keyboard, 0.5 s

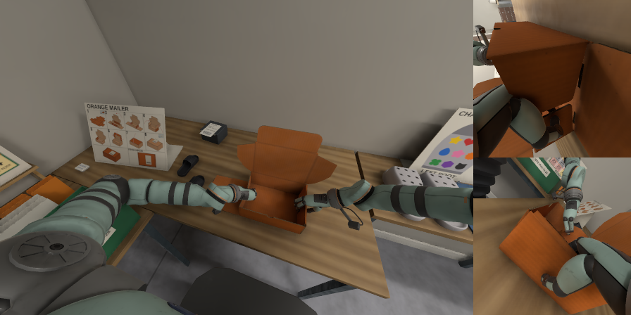R 236 574 276, -18 98 6, -93 -19 31, 8, tips 13 32 101, 17 53 104, 3 54 103. L 38 571 370, 14 62 77, -97 -8 23, 0, tips 13 -30 91, 16 -41 92, 6 -39 51. Base. Camera 1425, -2 71 70, 100 2 0

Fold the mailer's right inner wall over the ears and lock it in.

R> f15 i1 j3 x8 thumb 1 -1 0 index 0 4 2 middle 0 5 3
